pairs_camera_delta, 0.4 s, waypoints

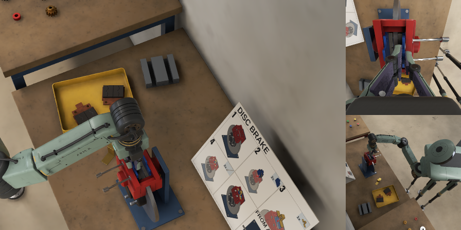R -111 127 1563, -2 50 86, -90 38 -24, 5. Base. Camera 1722, 2 -51 -86

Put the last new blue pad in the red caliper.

position x=+0 y=+5 z=+9 rotation rx=-0.1 ry=-0.5 rz=+0.3 grip=-4 | base forward=+0 left=+0 turn_left=+0.0
